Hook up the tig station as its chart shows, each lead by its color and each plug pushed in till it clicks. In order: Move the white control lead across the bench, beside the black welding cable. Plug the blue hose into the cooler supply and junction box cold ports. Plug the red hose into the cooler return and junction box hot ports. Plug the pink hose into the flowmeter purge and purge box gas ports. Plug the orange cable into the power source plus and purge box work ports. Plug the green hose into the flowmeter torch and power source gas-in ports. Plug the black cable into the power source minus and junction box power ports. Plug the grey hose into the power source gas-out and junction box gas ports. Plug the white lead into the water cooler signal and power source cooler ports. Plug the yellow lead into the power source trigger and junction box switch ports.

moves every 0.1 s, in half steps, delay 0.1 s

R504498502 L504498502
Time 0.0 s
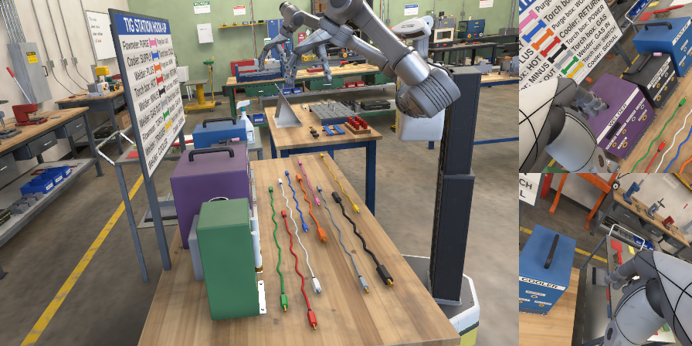C521 R514539688500600500406500534104t509490633i525612635m507613635r489613631e602512736 L537537538500600500594500466104t509510633i525388635m506387635r489387631e613548495

R504492502 L504492502
R504478502e496484496 L504478502e499480501
R504464502e496466496 L503460503e499462501
R504454502e496458496 L504452502e499454501
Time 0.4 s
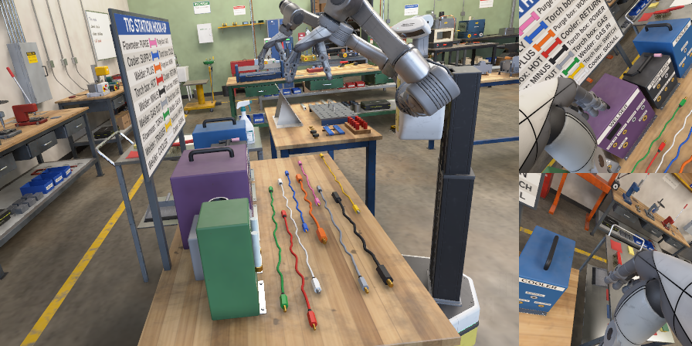C521 R514534688500600500406500534104t509490633i525612635m507613635r489613631e602508735 L537532538500600500594500466104t509510633i525388635m506387635r489387631e613543495

R506456503e496460496 L504456502e499456501
R504464502e496466498 L504464502e501462499
Re496482498 L503480503e501478499
R501496501
